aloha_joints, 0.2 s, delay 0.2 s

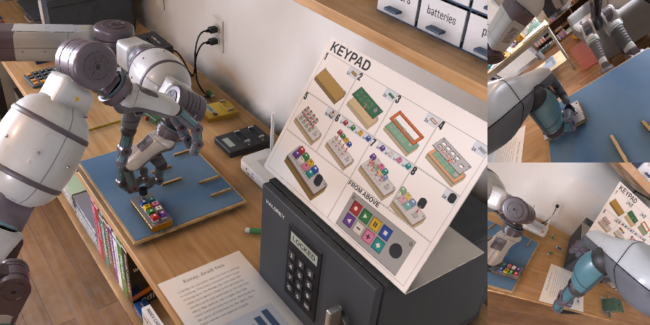R joints 12 78 68 122 88 -98 20, 498 -546 340, 0 0 -100, 100 0 0, 119, tips 21 -14 152, 30 130 154, 6 130 155. L joints 122 -7 -88 80 122 -88 -85, 511 -319 76, 0 0 -100, 99 14 0, 5, tips 24 -39 134, 27 -73 136, 9 -56 79. Torso joints 278. Camera 243 -1536 1018, 34 75 -57, 92 -40 1
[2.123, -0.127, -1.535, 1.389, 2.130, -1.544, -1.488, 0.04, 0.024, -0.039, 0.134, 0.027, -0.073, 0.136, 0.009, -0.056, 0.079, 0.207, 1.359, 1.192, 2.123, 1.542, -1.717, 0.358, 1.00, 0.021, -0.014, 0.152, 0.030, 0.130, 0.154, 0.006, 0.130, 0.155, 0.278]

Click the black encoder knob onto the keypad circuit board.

[2.120, -0.131, -1.543, 1.389, 2.123, -1.545, -1.483, 0.00, 0.024, -0.045, 0.131, 0.028, -0.067, 0.133, 0.009, -0.055, 0.079, 0.207, 1.359, 1.192, 2.123, 1.543, -1.717, 0.358, 1.00, 0.021, -0.014, 0.152, 0.030, 0.130, 0.154, 0.006, 0.130, 0.155, 0.278]
